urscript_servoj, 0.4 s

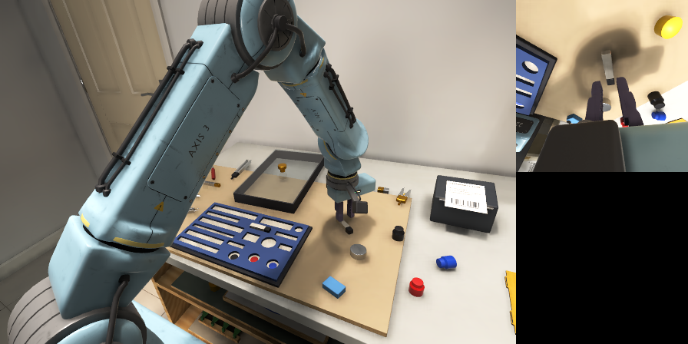R joints 16 42 1 101 -13 43 -76, 565 -143 58, -1 0 -100, 78 -63 0, 20. Torso joints 502. Base. Camera 16 -303 499, 72 50 -48, 51 -85 -12
servoj([0.2876, 0.7389, 0.0219, 1.7650, -0.2310, 0.7497, -1.3303])
rq_move(185)
set_torso([0.502])
set_base([0.000, 0.000, 0.0000])

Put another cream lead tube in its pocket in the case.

servoj([0.2962, 0.7496, 0.0231, 1.7582, -0.2226, 0.7370, -1.3250])
